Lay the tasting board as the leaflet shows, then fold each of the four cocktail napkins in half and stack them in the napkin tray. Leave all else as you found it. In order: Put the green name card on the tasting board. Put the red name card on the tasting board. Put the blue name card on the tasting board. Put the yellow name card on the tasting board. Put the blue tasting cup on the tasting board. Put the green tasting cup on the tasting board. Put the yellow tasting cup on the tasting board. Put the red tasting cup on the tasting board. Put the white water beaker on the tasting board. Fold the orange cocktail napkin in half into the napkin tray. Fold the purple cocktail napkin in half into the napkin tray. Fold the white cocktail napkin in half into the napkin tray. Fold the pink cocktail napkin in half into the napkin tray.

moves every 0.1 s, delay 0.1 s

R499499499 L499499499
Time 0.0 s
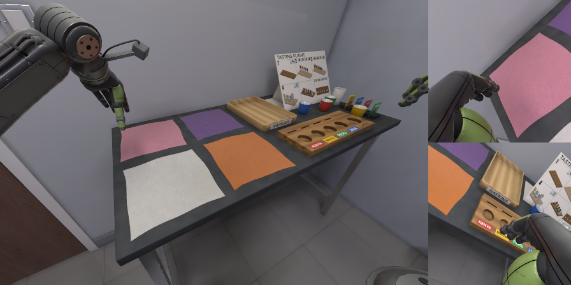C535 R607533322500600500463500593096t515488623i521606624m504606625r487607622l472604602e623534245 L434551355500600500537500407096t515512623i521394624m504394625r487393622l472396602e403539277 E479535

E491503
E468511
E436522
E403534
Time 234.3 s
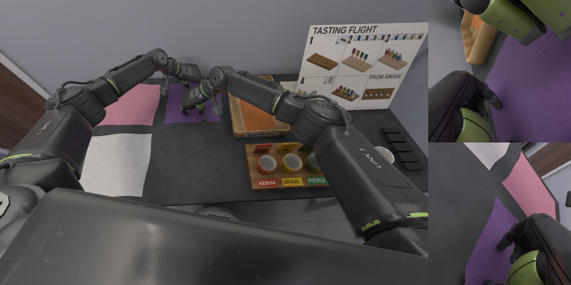C560 R476631359496598521400497495026t514519624i515576625m506544574r490541566l479539559e557573303 L475631401500589546400502497028t513484624i515427625m507456574r490460566l479461560e417575316 E510560

Rt502525494i502478495 Lt505461488i504530490
Rt501498500i500503500m500500501r500500501l500500501 Lt502503500i499494501m499500502r500500501l500500501
Rt501488502 Lt500519504m499500502l500500502
Rt500480504
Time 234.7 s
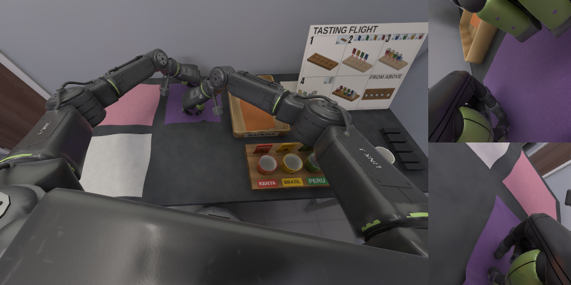C560 R476631359496598520400497495013t515529623i516570624m506543573r490540565l479539559e557573302 L475632401501589545400503497008t515468622i516434624m506456574r490460565l479461559e417575315 E510560

Rt500483502i499505501m500500501 Lt500516503i499489502m500500501
Ri500499500 Lt502510502i500499501
Lt502509501i500502500
Rt501499501i500497500 Lt502502501i500503500
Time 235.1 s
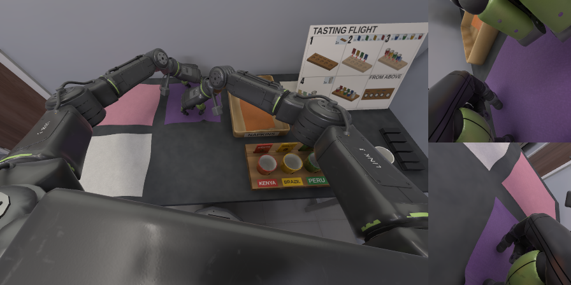C560 R476631359496598521400497495025t514519624i515573625m506543574r490541566l479539560e557573303 L475631401501589545400503497022t513478624i515426626m506456574r490460566l478461559e417575316 E510560

Rt501510499i500493499m500500499r500500499l500500499 Lt502500500i500504499
Rt502525494i502480495m500500497r500500497l500500497
Rt504538487i504469488l501500497 Lt503500500
Rt500496501i499506502m500500502r500500501l500500501 Li500501500
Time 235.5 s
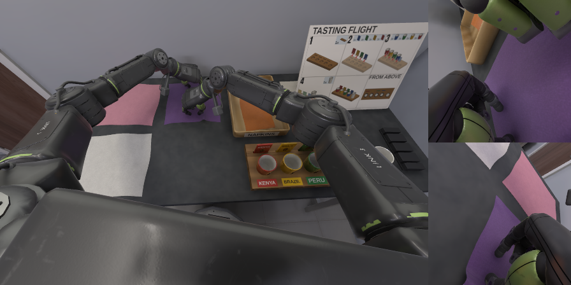C560 R477632359497598520400498495000t516541619i517553620m506543571r490541563l479539557e557574303 L475631401501589545400502496020t514477624i515429625m506456574r490460566l478461559e416575316 E510560

Rm500500502l500500502 Lt503500501
Rt499481505m500500502 Lt503500501
Rm500500501 Lt502497500i500503500
Rt501492501i500503500 Lt502487497i501514497m500500497r500500498l501500498
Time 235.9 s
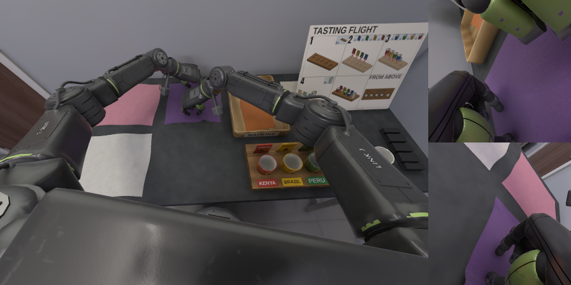C560 R476631359496598521400497495014t514528624i515570626m506543574r490541566l478539559e557573303 L475631401500589546400502496018t514476624i515430625m506456574r490460566l478461559e417575316 E510560

Rt501492501i500501500 Lt503477493i503523493r500500497
Ri500499500 Lt501500500i499498500m500500501r500500501l500500501
Rt500501501i500496500 Lt501507502i498490503m500500502
Rt501510498i501488497m500500498r500500498l501500499 Lt500514504
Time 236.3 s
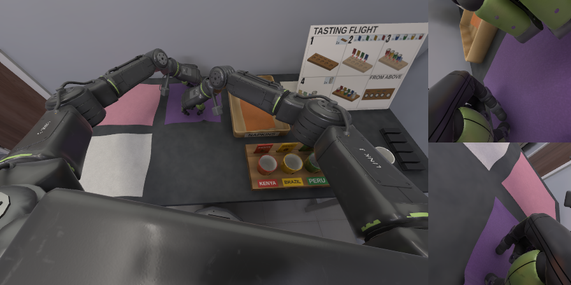C560 R476631359496598521400497495015t515527624i515569626m506543574r490541566l478539559e557573303 L475632401501589545400503497004t514466622i516438624m506456574r490460566l479461559e417575315 E510560

Rt502519495i503480494m500500497r500500497l501500497 Lt501512503i499493502
Rt500497501i499502500m500501500r500500501l500500501 Lt502510503
Rt500489503m500500502 Lt502510502i500499500
Ri498512503l500500502 Li500501500
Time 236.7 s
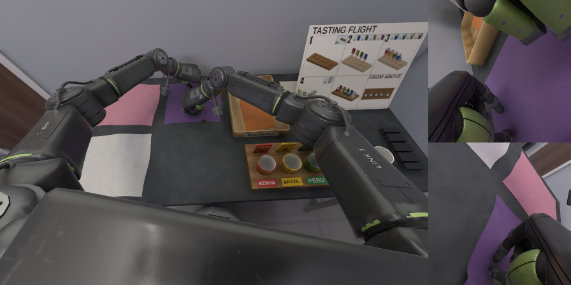C560 R476631359496598520400497495005t515534623i515564624m507544574r490540565l479539559e557573303 L475631401501589545400503497013t514472625i515432626m506456574r490460566l478461560e416575316 E510560

Rt500488502 Lt502509501
Rt500489502 Lt503508501
Rt500491501i500499500 Lt502502501i500502500
hold
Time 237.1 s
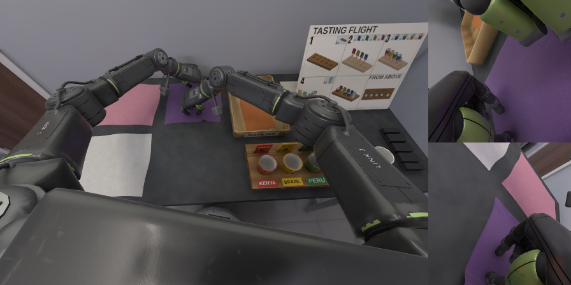C560 R476631359496598521400497495013t515528624i515567625m507543575r490541566l479539560e557573303 L475631401501589546400503497014t514474624i515433626m506456574r490460566l478461560e417575316 E510560

Rt500501500i500498500 Lt502497500i501505499
Rt502515497i502487497m500500498r500500498l500500498 Lt502487497i502514496m500500498r500500498l501500498
Rt503529490i504474490m500500497r500500497l500500497 Lt503480494i503520493m500500497r500500497l501500497
Rt505538483i506468484m500500497l501500497 Lt503481494m500500497
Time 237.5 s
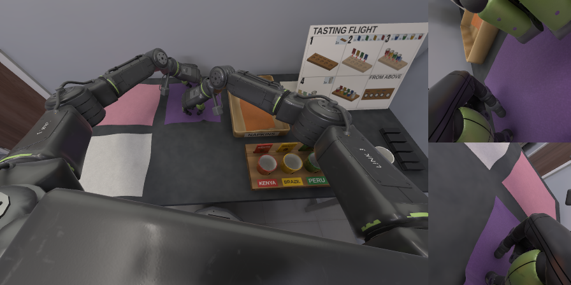C560 R477632359496598521400498495000t516540621i517554622m507543573r490541564l479539558e557573303 L475632401500589545400502496000t514464623i517447622m506456572r490460564l479461558e417575316 E510560

Rt499489503i498511504m500500501r500500502l500500501 Lt501507502i498489503m500500502r500500502l500500501
Rr500500502 Lt501512503m500500502r500500502
Lm500500502
Rt500490503i499508502r500500501l500500501 Lt502511502i499493502m500500501l500500501
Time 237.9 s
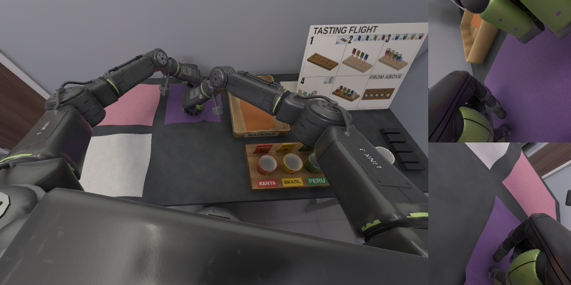C560 R477631359496598521400497495004t515534623i515561625m507543574r490540565l478539559e557573303 L475632401501589545400503497005t514467623i515438625m506456573r490460566l479461559e416575316 E510560

Rt500495502i499504501 Lt502499500i500501500
Rt500495502 Lt502490498i501509498m500500498r500500498l500500499
Ri500499500 Lt503482495i503517494m500500497r500500497l500500497
Lt503478492i503519492m500500497l501500497
